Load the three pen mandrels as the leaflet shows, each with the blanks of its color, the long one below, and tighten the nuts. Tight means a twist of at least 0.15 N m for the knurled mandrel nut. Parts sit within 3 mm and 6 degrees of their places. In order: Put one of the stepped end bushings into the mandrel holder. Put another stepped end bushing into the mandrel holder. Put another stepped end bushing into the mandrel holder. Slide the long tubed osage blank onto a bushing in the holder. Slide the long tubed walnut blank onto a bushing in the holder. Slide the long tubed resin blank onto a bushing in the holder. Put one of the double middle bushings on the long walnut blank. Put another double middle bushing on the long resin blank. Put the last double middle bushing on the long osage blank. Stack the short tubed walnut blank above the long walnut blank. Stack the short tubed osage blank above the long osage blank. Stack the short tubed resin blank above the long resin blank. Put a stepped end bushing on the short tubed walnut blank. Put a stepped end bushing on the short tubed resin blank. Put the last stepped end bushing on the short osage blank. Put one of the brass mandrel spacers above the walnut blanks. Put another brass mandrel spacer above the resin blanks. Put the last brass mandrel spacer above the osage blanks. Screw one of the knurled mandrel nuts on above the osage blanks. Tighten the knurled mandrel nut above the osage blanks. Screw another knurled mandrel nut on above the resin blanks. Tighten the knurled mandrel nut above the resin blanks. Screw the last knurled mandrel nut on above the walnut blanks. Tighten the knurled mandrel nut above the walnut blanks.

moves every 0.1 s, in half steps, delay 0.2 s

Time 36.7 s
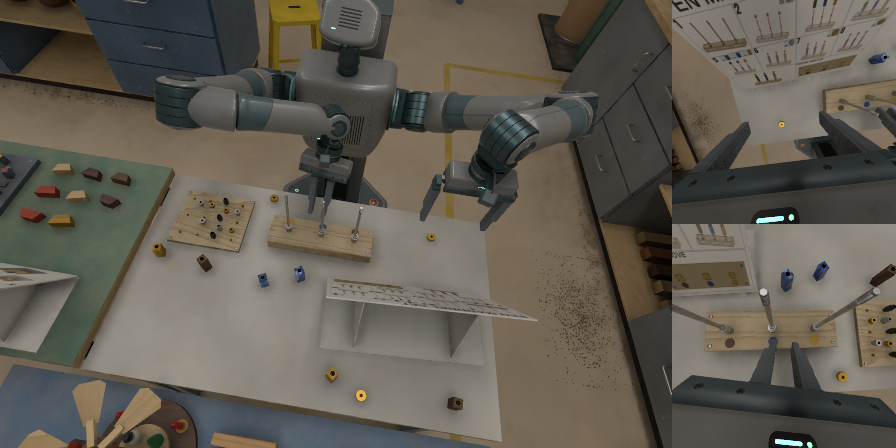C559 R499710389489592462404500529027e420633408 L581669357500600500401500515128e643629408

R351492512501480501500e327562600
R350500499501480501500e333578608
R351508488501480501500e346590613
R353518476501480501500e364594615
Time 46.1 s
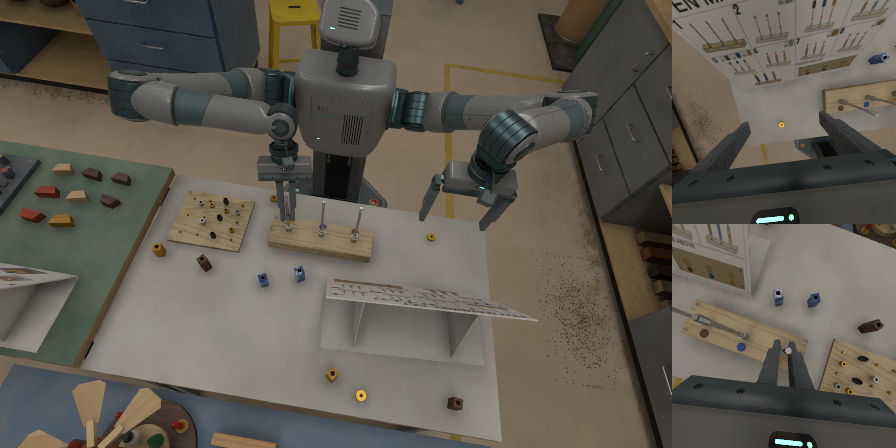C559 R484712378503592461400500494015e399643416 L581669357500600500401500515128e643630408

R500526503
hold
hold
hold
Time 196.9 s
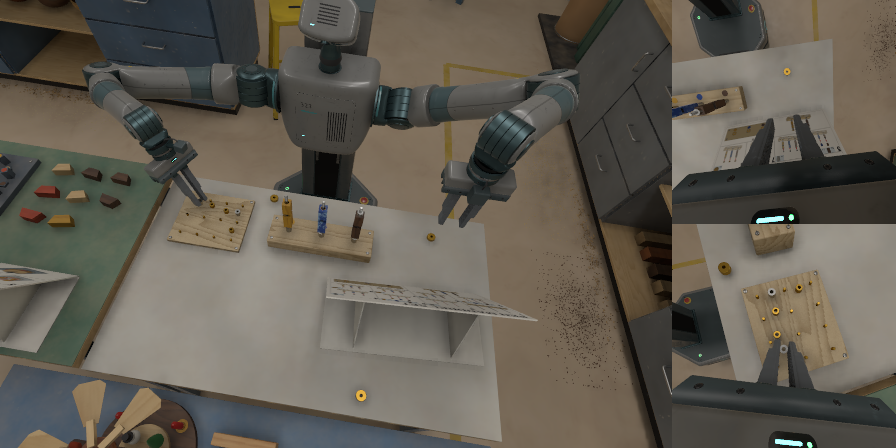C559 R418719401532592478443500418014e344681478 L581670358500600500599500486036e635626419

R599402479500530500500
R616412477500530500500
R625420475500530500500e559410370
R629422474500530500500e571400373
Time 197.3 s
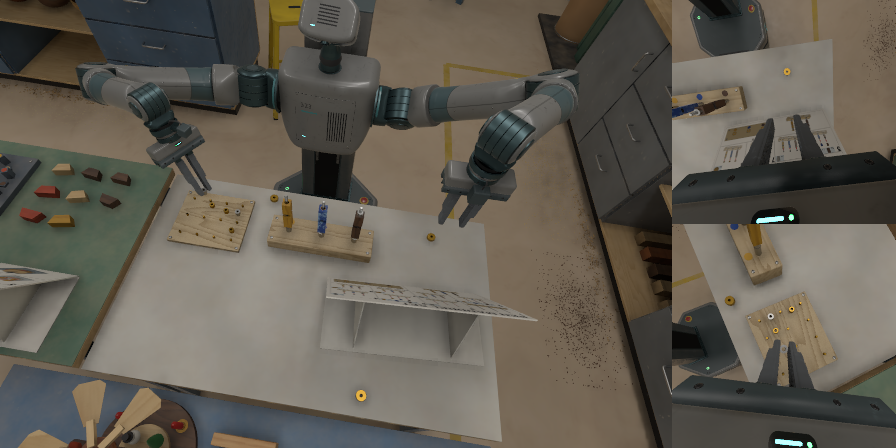C559 R431703398528592473430500429014e348671462 L581670358500600500599500486036e635626419

R630426475499530499500e585396379
R632430474499530499500e596394385
R633436475499532499500
R635440474499532499500
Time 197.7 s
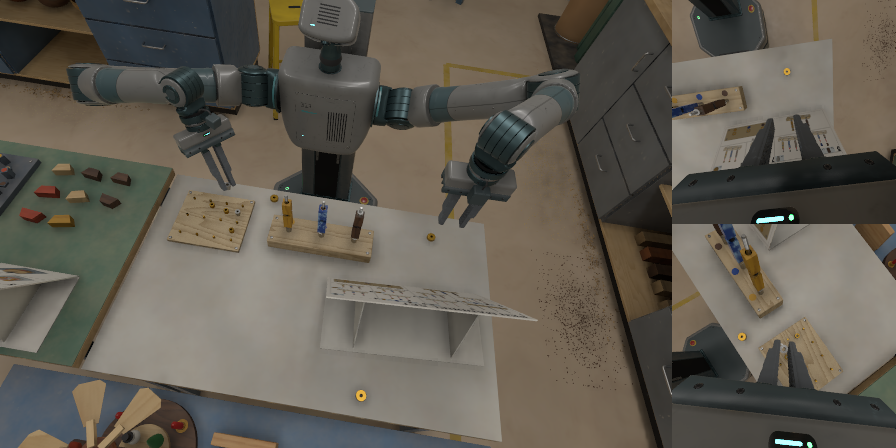C559 R449692394523592470420500440014e361655442 L581670358500600500599500486036e635626419

R638446474499530499500
R639450473499530499500
R639456473499530499500e645410428
R639458473499530499500e650414440
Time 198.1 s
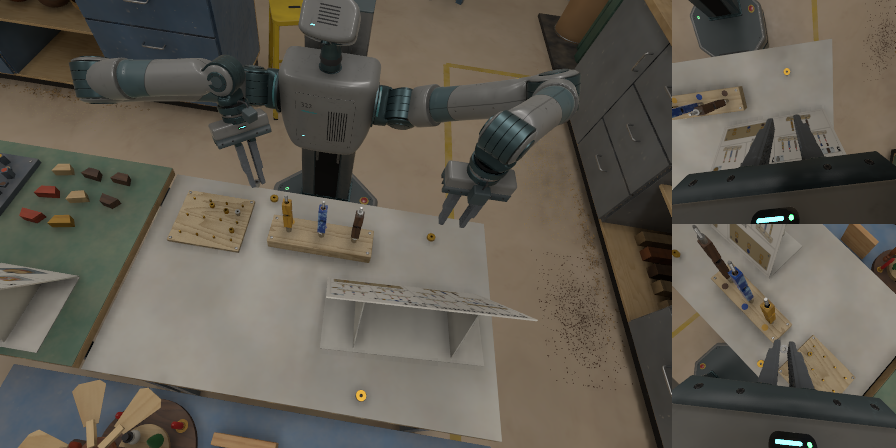C559 R470683390518592466411500454014e380638426 L581670358500600500599500486036e635625419

R639462473497530500500
R635464474497528500500
R616472472499524499500
R584482465499518499500
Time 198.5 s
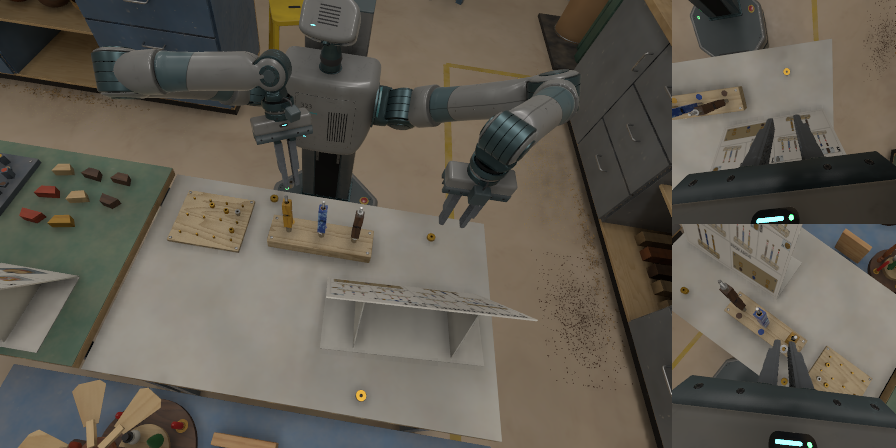C559 R496676385511592463404500472014e405625418 L581670358500600500599500486036e635626419

R549492468
R521498479
hold
hold
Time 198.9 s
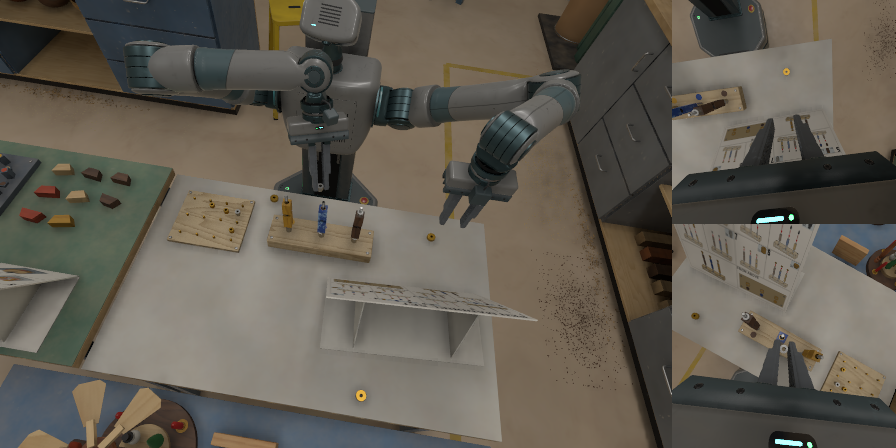C559 R507674379508592463402500479014e418622414 L581670357500600500599500486036e635626419

hold
hold
hold
hold
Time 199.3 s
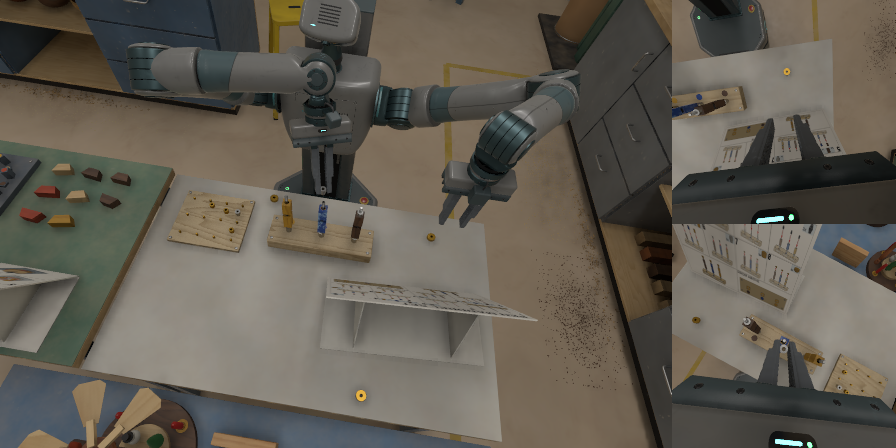C559 R507674379508592462402500479014e418622414 L581670358500600500599500486036e635626419

hold
hold
R497498503
R496498504
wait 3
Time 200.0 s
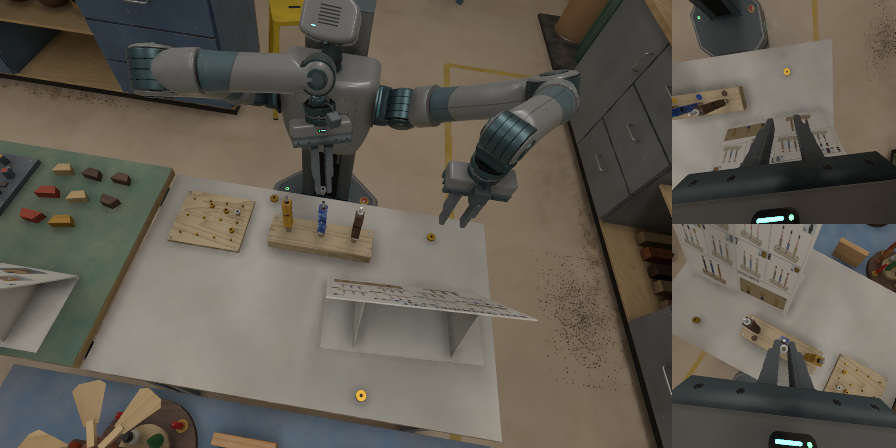C559 R507674379508592462402500479014e417622414 L581670358500600500599500486036e635626419

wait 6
R501498492
R501500483
R504502478
R503506479
R504508486
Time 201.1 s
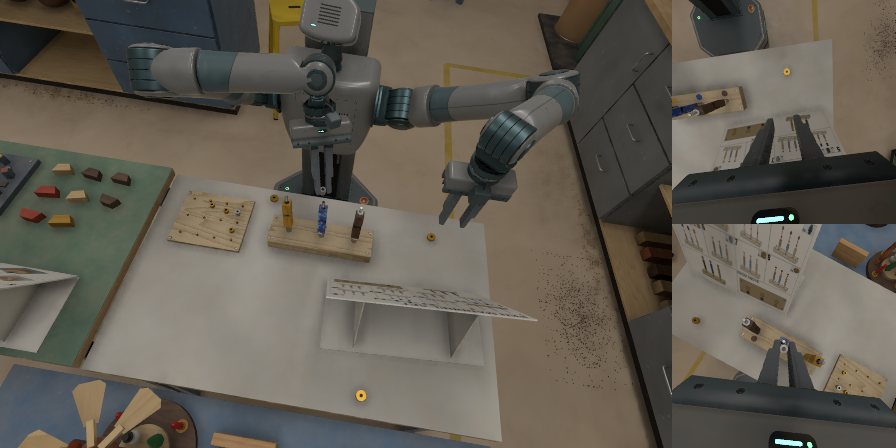C559 R507674377508592462402500479014e418622413 L581670358500600500599500486036e635626419

R500508494
R500508500
R499508501
R499510501
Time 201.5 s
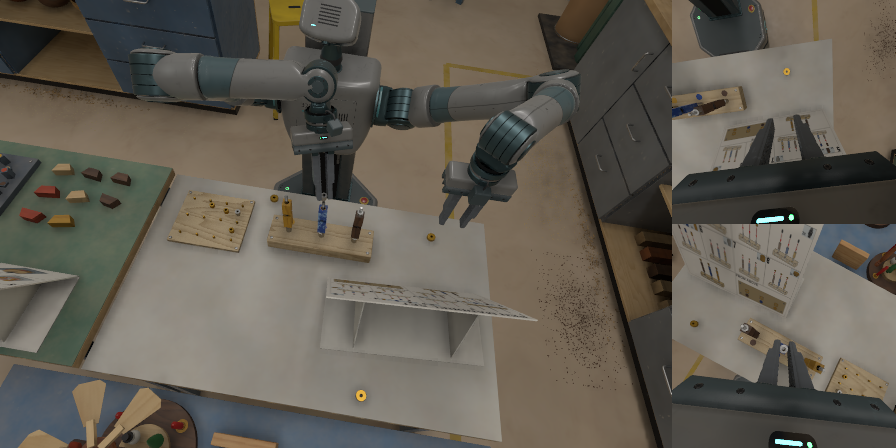C559 R508676375508592462402500479014e419623412 L581670358500600500599500486036e635626419

R499514501
R498526504
R498538504
R498542504
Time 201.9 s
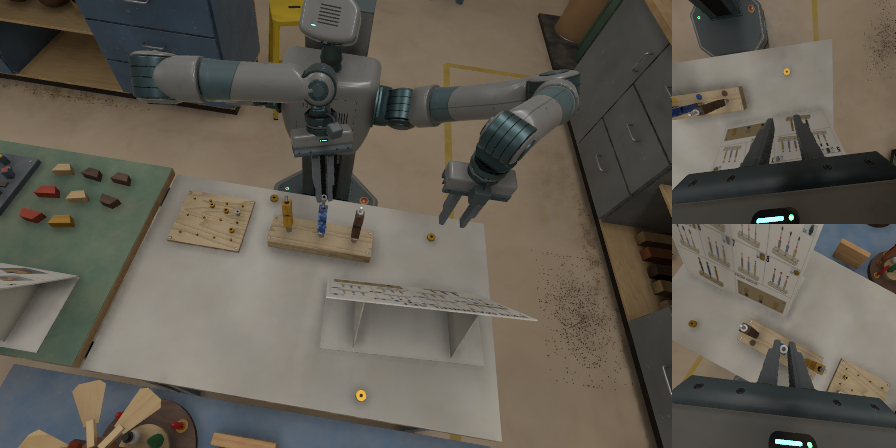C559 R508678375508592462402500479014e419624411 L581670358500600500599500486036e635626419

R498538504
R498530504
R498524504
hold
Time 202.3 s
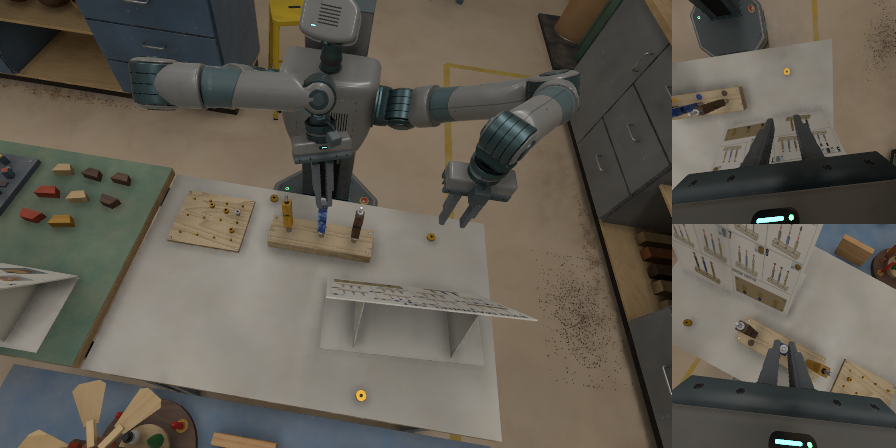C559 R508684375508592462402500479014e418627409 L581670357500600500599500486036e635626419

R498506504
hold
hold
R498500504500500500515
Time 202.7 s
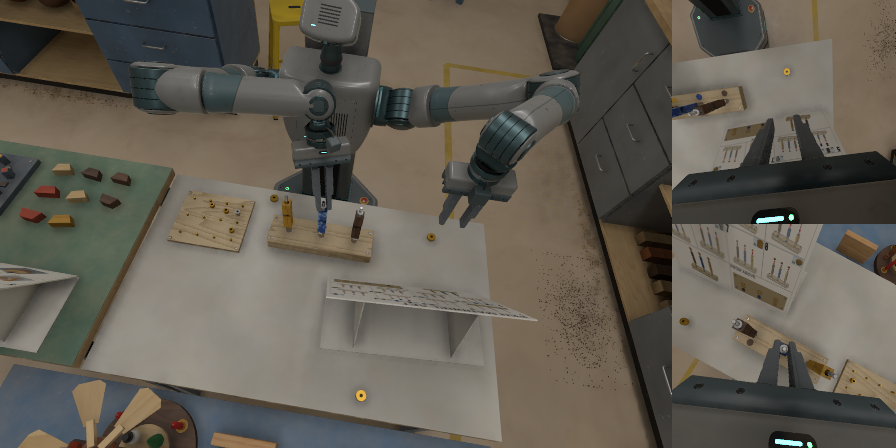C559 R508687375508592462402500479014e418628409 L581670357500600500599500486036e635626419

R498500504500500500512
hold
hold
R497496505
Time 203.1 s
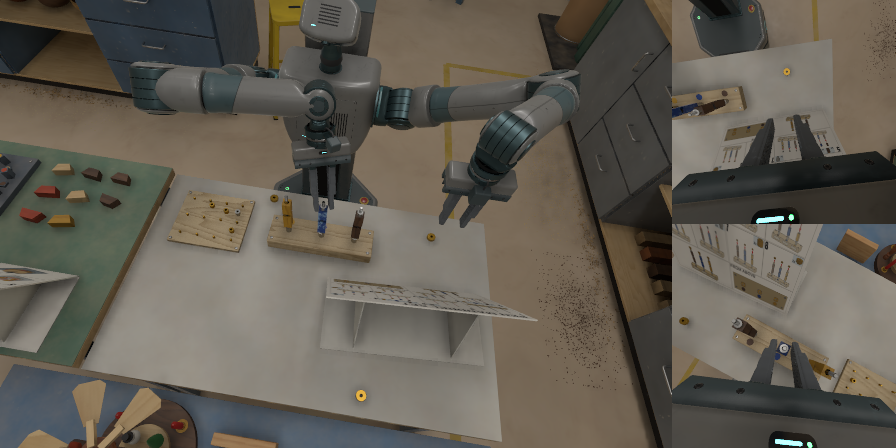C559 R508687375508592462402500479026e418628409 L581670358500600500599500486036e635626419

R493490525e495488512
R487482549500502500500
R474480571500508500500
R461486580500518500500
R445504570500530500500
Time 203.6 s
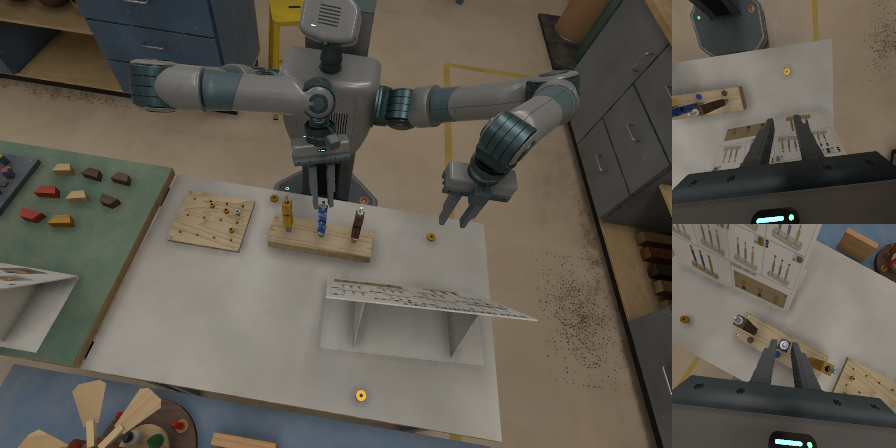C559 R507686379508592462402500480026e416625412 L581670357500600500599500486036e635626419

R434518556500540500500
R431528543500546500500
R428534537503550500500
R428534537503550500500
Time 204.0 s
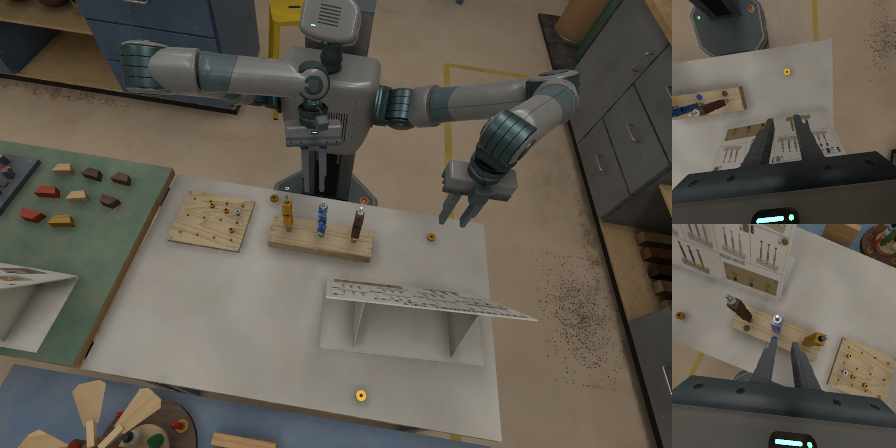C559 R499686389502592460400500496026e412621417 L581670358500600500599500486036e635626419

R427534535501552501500
R427534532500550500500e483486523
R428534527500550500500
R426532522500550500500
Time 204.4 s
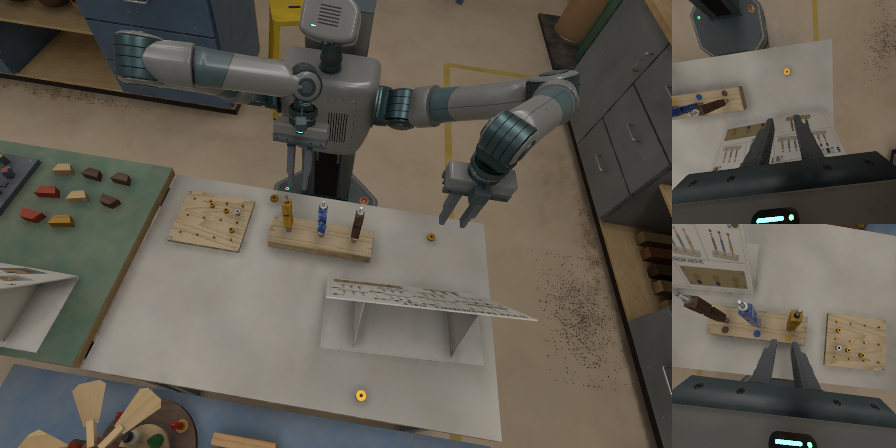C559 R486693395490592462404500527026e409619421 L581670358500600500599500486036e635626419

R427534520501550501500
R425534515501550501500
R426534510501550501500
R425532505500552500500
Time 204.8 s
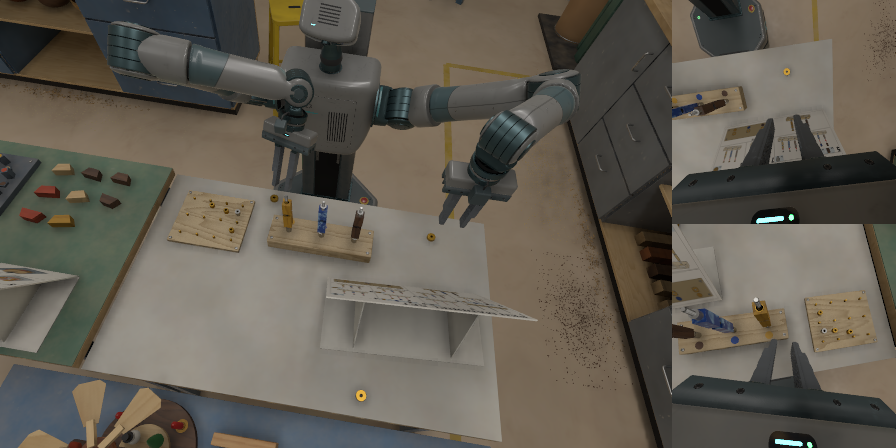C559 R476698398481592466413500549026e405618424 L581670358500600500599500486036e635626419

R423534501500552500500
R424532495500552500500
R424534493500550500500
R424534490499550501500e469522504
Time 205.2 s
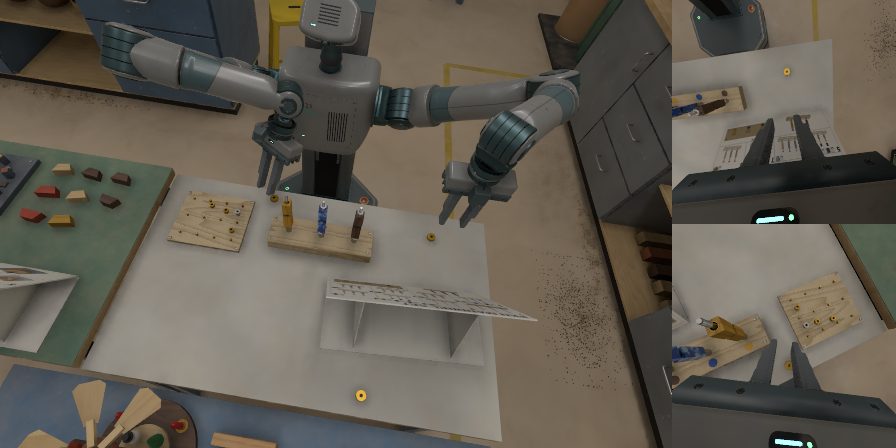C559 R464703398473592473430500571026e400620425 L581670358500600500599500486036e635626419

R424534490499550501500e467522505
R427536490500548503500e467524502
R433538490500544500500e469528501
R448538493500534500500
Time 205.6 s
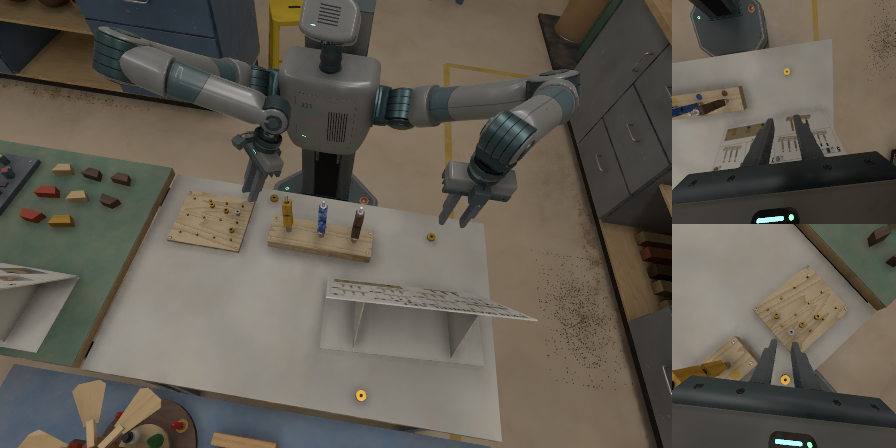C559 R452709396466592481452500588026e395624426 L581670358500600500599500486036e635626419

R463534495500524500500
R480522499
hold
R497504503499502501500
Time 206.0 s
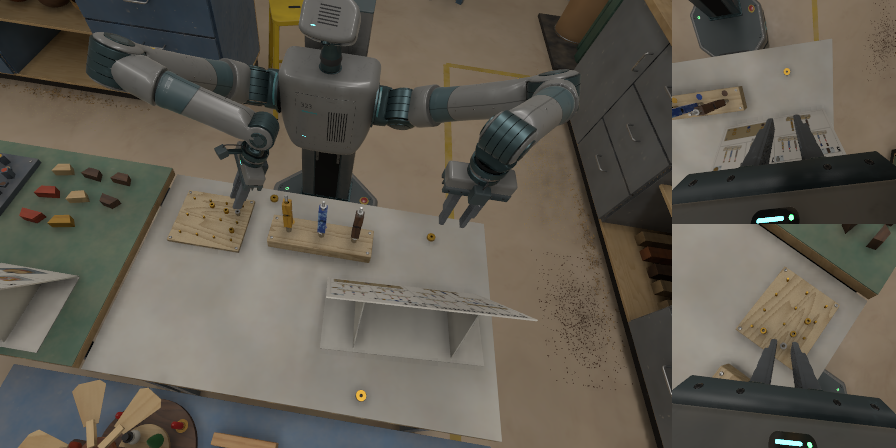C559 R444715395463592489470500595026e391628425 L581670358500600500599500486036e635626419

R500500503
hold
hold
hold
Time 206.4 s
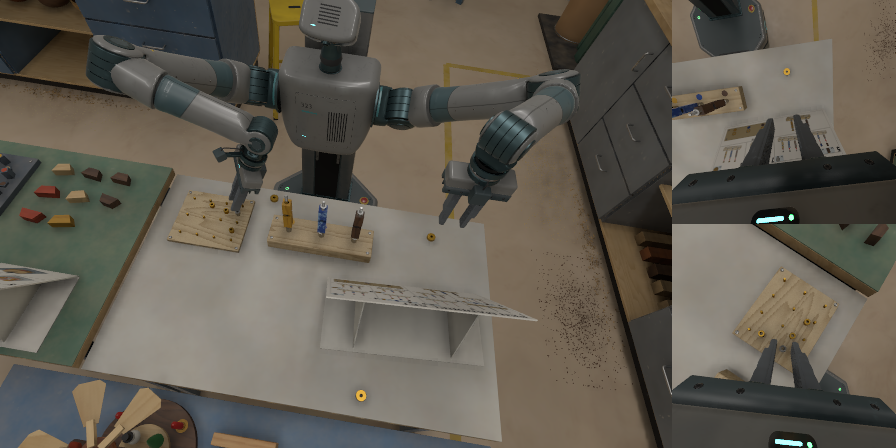C559 R444716395463592489471500596026e391628425 L581670358500600500599500486036e635626419

hold
hold
R500498500
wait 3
R498518504
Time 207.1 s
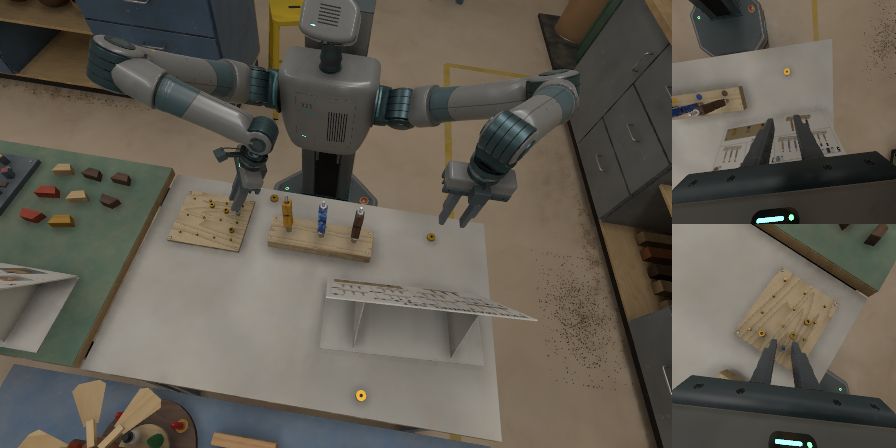C559 R444716394462592489471500596026e392628425 L581670358500600500599500486036e635626419

R498536504
R497550503
R499550501
R499542501
R500530503
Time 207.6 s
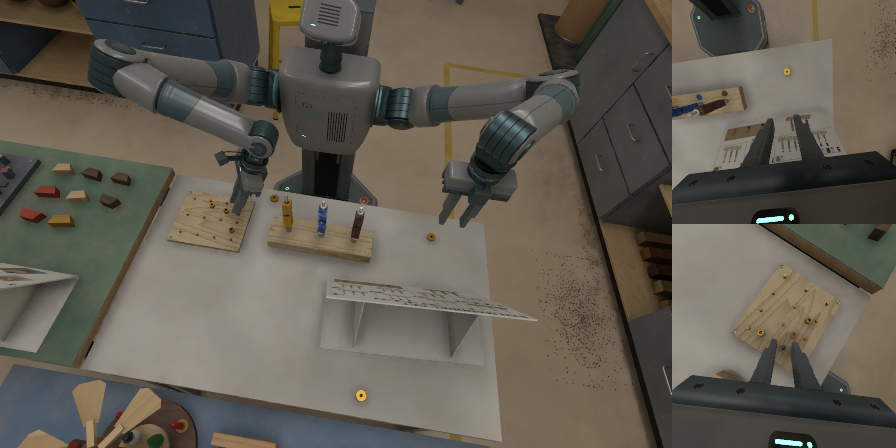C559 R444721394462592489471500596026e392631422 L581670358500600500599500486036e635626419

R500518503
hold
hold
hold
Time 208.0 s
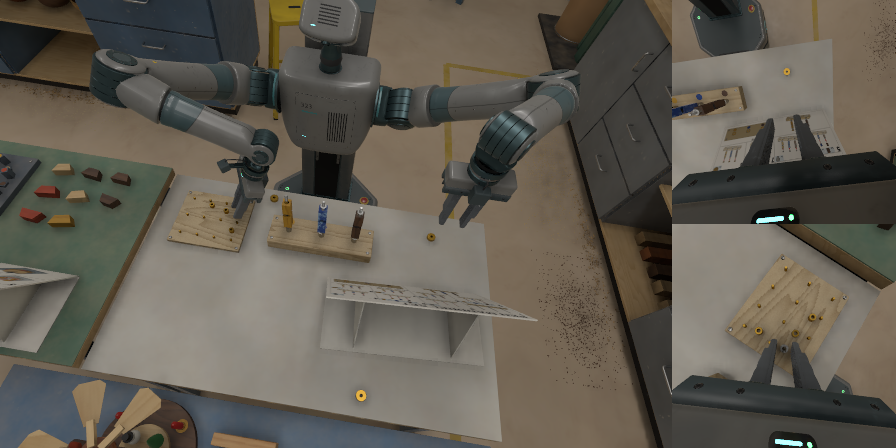C559 R444726395462592489471500596026e392633420 L581670358500600500599500486036e635626419

hold
R499498501501500499474
hold
hold
hold
